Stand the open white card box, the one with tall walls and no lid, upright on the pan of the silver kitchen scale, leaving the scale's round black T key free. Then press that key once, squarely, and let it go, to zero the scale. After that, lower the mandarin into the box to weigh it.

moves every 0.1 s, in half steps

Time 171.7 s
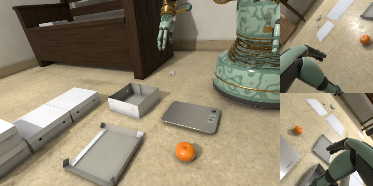C528 R524534422500600500449500414081t513490603i518589604m503590605e558446428 L590532362500600500551500586081t513510603i518411604m503410605e642457359

hold
R502504501 L502506501
R502518501e496520499 L502520501e498520499
R500534500e498536499 L500534500e500536500
R501538498e503542500 L500538500e502542501
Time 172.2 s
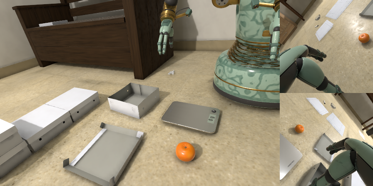C528 R524540422500600500449500414081t513490603i518589604m503590605e557450428 L590537362500600500551500586081t513510603i518411604m503410605e642461359

R501530498e503534500 L500530500e503534500
R502516501e501520498 L503516500e501520498
hold
hold
hold
Re497510478
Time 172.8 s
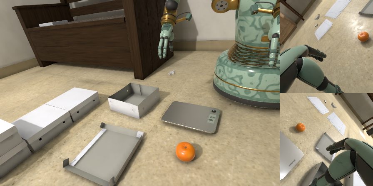C528 R524543422500600500449500414081t513490603i518589604m503590605e558454428 L590540362500600500551500586081t513510603i518411604m503410605e642466359

Re497524450
Re497534438
Re497540438
Re496544442
Re497548448
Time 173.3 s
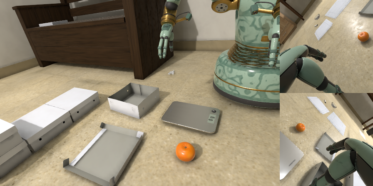C528 R524543422500600500449500414081t513490603i518589604m503590605e558463413 L590540362500600500551500586081t513510603i518411604m503410605e642465359

Re497542458
hold
hold
hold
R493510510499500502500t500508501i500492501m500492500
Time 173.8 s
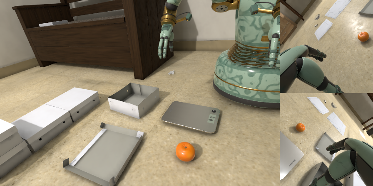C528 R524543422500600500449500414081t513490603i518589604m503590605e557468408 L590540362500600500551500586081t513510603i518411604m503410605e642465359

R482522517498502503500t500512501i500488501m500488500
R471538528495502504500t500512501i500487501m500488500
R461552538495502504500t500512500i500489500m500488500
R452562547494504505500t500512500i500489500m500488500
R450568550492504507500t500511500i500490500m500488500
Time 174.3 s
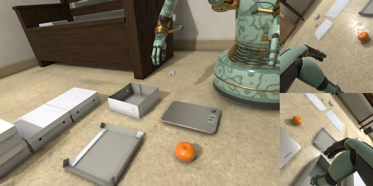C528 R515555430498600495448495415052t513507605i518571606m503572605e542477418 L590540362500600500551500586081t513510603i518411604m503410605e642465359

R449570551492504507500t500502500i500497500m500495500
R446570552492504507500t500509499i500495499m500498499
R446570552492504507500t500501500i500496500m500497500
R450568550492506507500t500504500i500496500m500495500
R452564547494506505500t500506500i500496500m500498500
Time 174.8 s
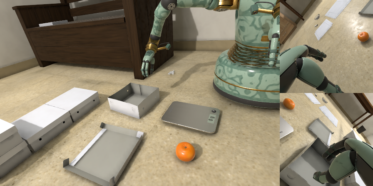C528 R501575444493599487445485418036t513515605i518563605m503564605e531496439 L590540362500600500551500586081t513510603i518411604m503410605e642465359

R456556542494504505500t501519496i500488498m500494499
R465542533t500503500i500497500m500498500 L500500500
R477526523499502504500t500496500i500503500m500499500
R489512512499502504500m500502501
hold
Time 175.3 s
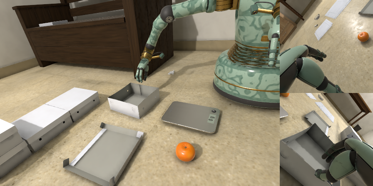C528 R492585452489598484444481420029t513519604i518560605m503561605e532507452 L590540362500600500551500586081t513510603i518411604m503410605e642465359

Rm500501500
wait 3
R501498498
hold
hold
R503514500t500504500i500497500m500496500
R504532498i500496500m500495500
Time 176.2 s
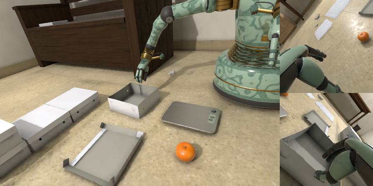C528 R492586452489598484444480420030t513518604i518561605m503561605e532508452 L590540362500600500551500586081t513510603i518411604m503410605e642465359

R501552498i500496500
R500564500t500503500i500496500m500495500
R502556501t500503500i500496500m500495500
R504540501501502498500i500496500m500495500
R504522501t500503500i500496500m500495500
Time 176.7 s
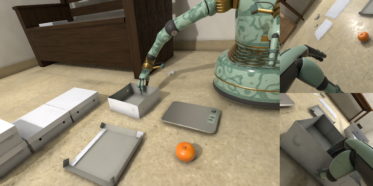C528 R493600451489598484443481420018t513523604i518554605m504553605e537524455 L590540362500600500551500586081t513510603i518411604m503410605e642465359

Rt500503500i500496500m500495500
Rt500503500i500496500m500495500
Rt500503500i500496500m500495500
Rt500503500i500495500m500495500
Rt500504500i500495500m500495500
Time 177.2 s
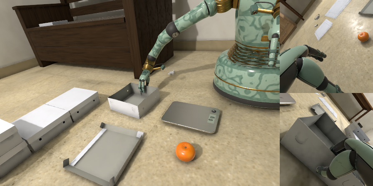C528 R493601452489598484443481420007t513527604i518548605m504546605e537525455 L590540362500600500551500586081t513510603i518411604m503410605e642465359

Ri500495500m500496500
Rt500504500i500495500
Rt500504501
hold
Rt500502499i500497499m500498499
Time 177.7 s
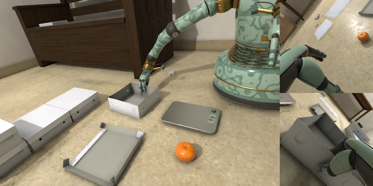C528 R493601452489598485443481420000t513531605i518543606m503542606e537525455 L590540362500600500551500586081t513510603i518411604m503410605e642465359

R500496500t500507497i499494498m500496498
R500486500499500502500t501512494i499492496m500494497
R501474498496500505500
R503460500494500505500t501513495i499492496m501494497
R502450501492500504500i499492497
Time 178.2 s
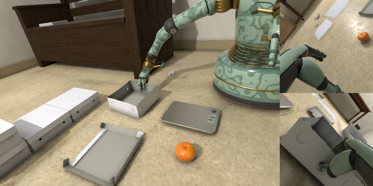C528 R493596452487598482444478420000t513532604i517541605m503541605e535519455 L590540362500600500551500586081t513510603i518411604m503410605e642465359

R503456500492500504500
R503468500m500495498
R503482500
R501492498499498502500
hold
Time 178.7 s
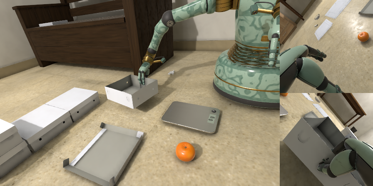C528 R493589452485597479444474421000t513532604i517541605m503540605e533512456 L590540362500600500551500586081t513510603i518411604m503410605e642465359

hold
R513498492
R530498483500498500500
R549498469500496500500
R563498460501494498500
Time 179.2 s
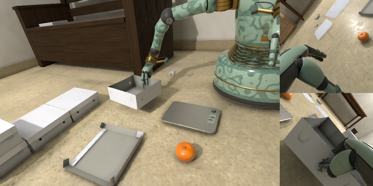C528 R499590448485597479446474420000t513532604i517541605m503540605e532509453 L590540362500600500551500586081t513510603i518411604m503410605e642465359

R575496451501492498500
R583496447501490498500
R584498446501490498500
R585500444501490498500
R587500445501490498500
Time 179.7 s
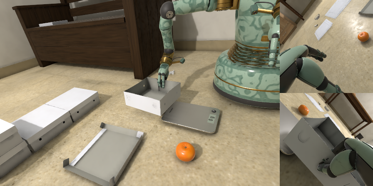C528 R520589434487597480452476416000t513532604i517541605m503540605e531503444 L590540362500600500551500586081t513510603i518411604m503410605e642465359

R587498445501490498500
R585498444501492498500
R580504448500492497500
R561520463500492497500
R537536478
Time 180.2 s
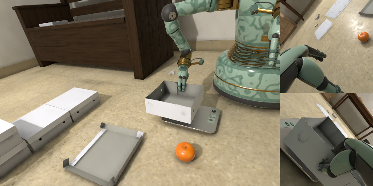C528 R541591420489597480457478412000t513532604i517541605m503540605e531507438 L590540362500600500551500586081t513510603i518411604m503410605e642465359

R518536489
R507528498t500510497i500494498m501497499
R500514500t500503499i500498499m500499499
R500504500t500499500i500501500m500501500
Rt500498500i500505501m500502500
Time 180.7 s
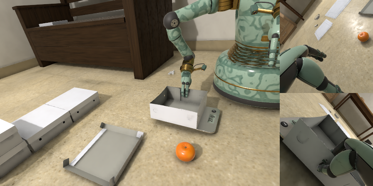C528 R543597419490597480458478412000t513530604i517541605m503540605e532513437 L590540362500600500551500586081t513510603i518411604m503410605e642465359

Rt500498500i500506501m500504500
Rt500497500i500506500m500505500
Rt500491500i500514499m500511500
Rt500492500i500510499m500511500
Rt500497500i501509500
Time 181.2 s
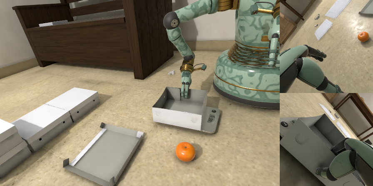C528 R543597419490597480458478412016t513522604i517552605m503551605e532513437 L590540362500600500551500586081t513510603i518411604m503410605e642465359

Rt500501500
hold
hold
hold
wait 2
R497500500
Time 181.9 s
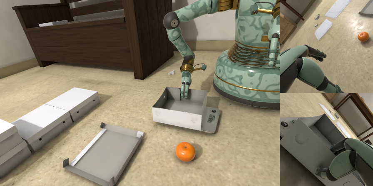C528 R543597419490597480458478412019t513523604i517555605m503555605e532513437 L590540362500600500551500586081t513510603i518411604m503410605e642465359

hold
R500500500
hold
R502498501t500496500i500504500m500505500
R500486500t500491500i500509500m500510500
R500468500
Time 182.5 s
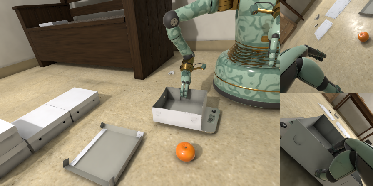C528 R543595419490598480458478412030t512518605i518561605m503561605e532512437 L590540362500600500551500586081t513510603i518411604m503410605e642465359

R500448500
R504434495501498498500
R517436480504490498500
R532448464508482499500
R545472451512476497500
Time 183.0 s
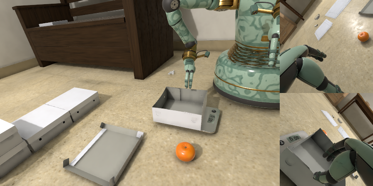C528 R548580413493599484466483407037t512515604i518564605m503565605e532497432 L590540362500600500551500586081t513510603i518411604m503410605e642465359

R554492443514472495500
R559500439514470495500
R558502441514470495500
R554502445512472497500
R547500451511476498500
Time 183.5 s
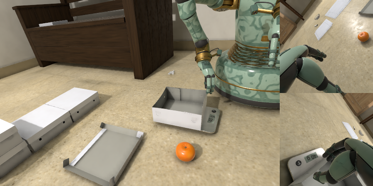C528 R563581398500600497492497400037t512515604i518564605m503565605e540490414 L590540362500600500551500586081t513510603i518411604m503410605e642465359

R535500464508482499500
R525500477506488499500
R512500487
R504500495500498500500
hold
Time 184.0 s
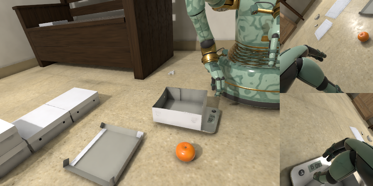C528 R567581393500600501499501400037t512515604i518564605m503565605e546488407 L590540362500600500551500586081t513510603i518411604m503410605e642465359

hold
hold
Rt513505500i501509500m500503501
Rt535523494i502528496m500517502
Rt544541481i504546485m500537498
Rt531554467i504542480m501551487
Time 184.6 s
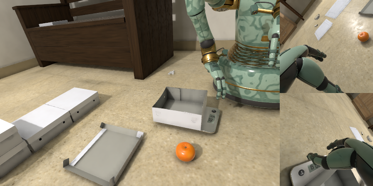C528 R567581393500600501499501400042t553541595i520600598m503591607e546488407 L590540362500600500551500586081t513510603i518411604m503410605e642465359

Rt499555462i503529480m501542483
Rt488537473
Rt492517487i500503497m500509493
Rt498502499i497491509m500499500
Rt498488508i492466522m499464515
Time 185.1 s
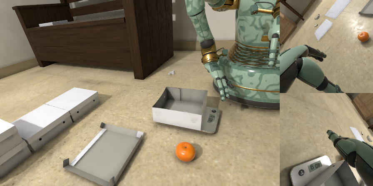C528 R567581393500600501499501400021t550584565i520614589m504621593e546488407 L590540362500600500551500586081t513510603i518411604m503410605e642465359

Rt490476511i493440522m500426502
Rt480465506i496434512m502422471
Rt473465497i499455501m502450461
Rt479473494i500479497
Rt489485495i500495499
